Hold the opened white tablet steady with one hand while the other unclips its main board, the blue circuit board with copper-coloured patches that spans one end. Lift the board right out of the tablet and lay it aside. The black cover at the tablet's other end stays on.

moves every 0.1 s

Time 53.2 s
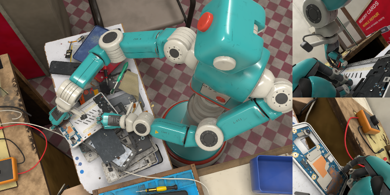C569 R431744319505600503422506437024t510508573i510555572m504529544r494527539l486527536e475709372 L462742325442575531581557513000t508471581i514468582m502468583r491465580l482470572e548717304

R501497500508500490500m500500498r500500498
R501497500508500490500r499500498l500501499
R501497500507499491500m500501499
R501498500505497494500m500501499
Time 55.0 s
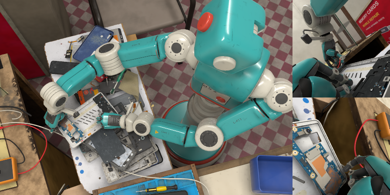C569 R430742319518596522440528425026t512507573i510556572m504530541r493529537l486528534e473707361 L462742325442575531581557513000t508471580i514468582m502468583r491465580l482470572e548717304

R502501502495500504500t496508498i502491498
R502502503491500508500t496507499i502492499
R502503503489500509500t496505499i501493499
R502503502489500508500t498504499i501495499m500500501
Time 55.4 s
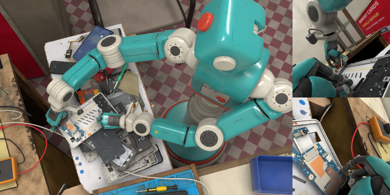C569 R430743320510599512438515423026t509507573i510556572m504530541r493529537l486528534e474708368 L462742325442575531581557513000t508471580i514468582m502467583r491465581l482470572e548717304

R503501501493500505500t501502500i500498500m500500501
Rt502499500i500501500m500500499 Lt501497499
R501500500499500501500t501497501i500503500m500500499
R501500500t501496500i500503500
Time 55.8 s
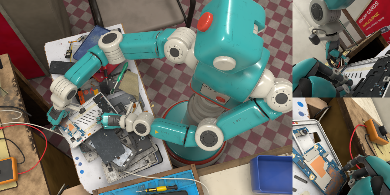C569 R430744320505600505437507422029t510505573i510558572m504530541r493529537l486528534e475709371 L462742325442575531581557513000t508471580i514468582m502467583r491465581l482470572e548717304

Rt500497500
Rt501498500m500500501
Rt500499500m500499504r500500501l500499502
Rt500499500m500499505r500498503
Rm500499505r500497504l500499504
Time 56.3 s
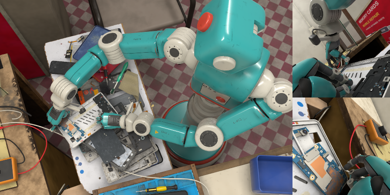C569 R430744320505600505437507422032t510503573i510559572m504529544r493528538l486527535e475709372 L462742325442575531581557513000t508471580i514468582m502467583r491465581l482470572e548717304

Rm500500504r500499504l500500502
R502497500l500500502
R502494500r500500502
R501491501m500500501
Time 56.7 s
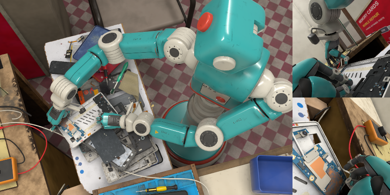C569 R431743319505600505437507422032t510502572i510559572m504529548r493527542l485527538e475708372 L462742325442575531581557513000t508471580i514468582m502467583r491465581l482470572e548717304

R501489501
R502492501
R502496500
hold
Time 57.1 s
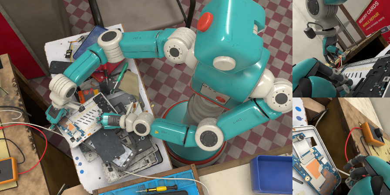C569 R431740320505600505437507422032t510502572i510559572m504529549r493526543l485526538e474707372 L462742325442575531581557513000t508471580i514468582m502467583r491465581l482470572e548717304

hold
hold
Lt500498499
hold
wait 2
